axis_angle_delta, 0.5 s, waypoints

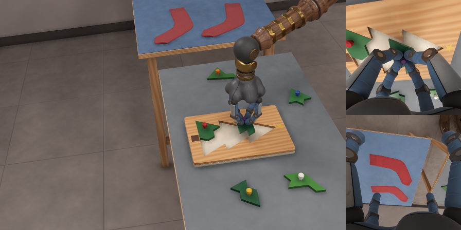R 708 -428 332, 0 0 -100, 0 100 0, 195, tips 0 -110 179, 109 0 179, 0 109 179, -109 0 179. L 444 394 74, 1 0 -100, -23 -97 0, 12, tips 0 16 178, 15 0 179, 0 -16 178, -16 -1 179. Base. Camera -89 1566 1145, 45 -63 -63, -85 -53 -8

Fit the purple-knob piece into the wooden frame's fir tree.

right position: 0.0 0.0 0.0; rotation: -0.78 -0.61 0.11 0.1
left position: -0.7 0.3 -1.7; rotation: -0.09 0.29 -0.95 2.3; gripper: 0.0; thumb: 0.0 -1.5 -0.9; index: -2.4 0.0 -1.4; middle: 0.0 2.2 -1.4; ring: 2.5 0.1 -1.5
base: 0.0 0.0 0.0
